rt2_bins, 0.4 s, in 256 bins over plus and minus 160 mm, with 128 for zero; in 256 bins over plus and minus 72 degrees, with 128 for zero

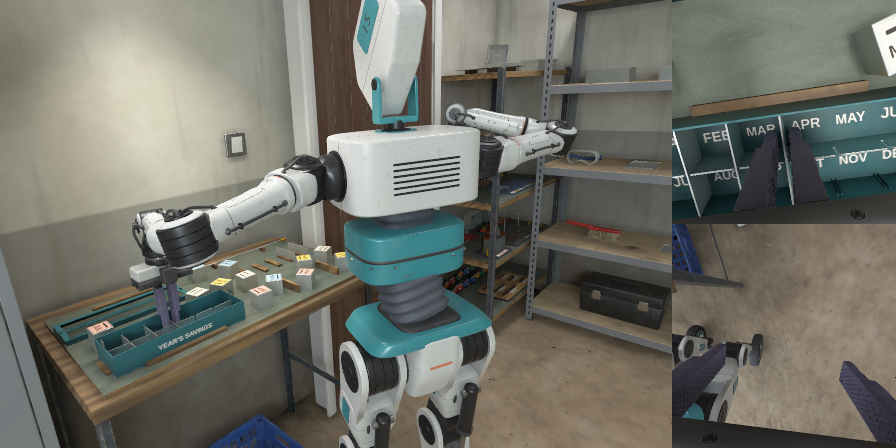R 288 -330 219, 0 0 -100, 0 -100 0, 128. L 182 566 42, 0 0 -100, 40 -92 0, 14. Base. Camera -864 523 566, 89 -34 -29, -37 -93 -6

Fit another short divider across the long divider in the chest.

0 128 128 128 128 128 128 0 130 125 150 128 128 128 228 128 128 128
